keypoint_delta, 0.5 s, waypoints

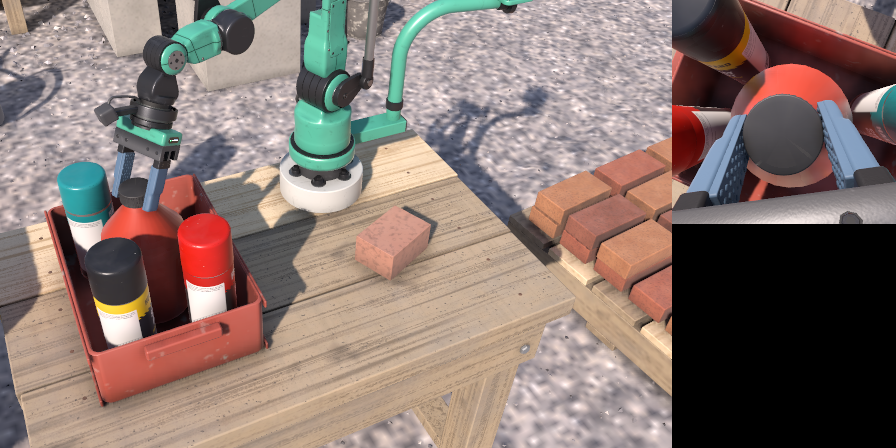R -233 579 713, -24 89 -39, -85 0 52, 41. Camera 782, 2 66 75, 100 -4 0

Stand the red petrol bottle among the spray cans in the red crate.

R500506500511501493489501507
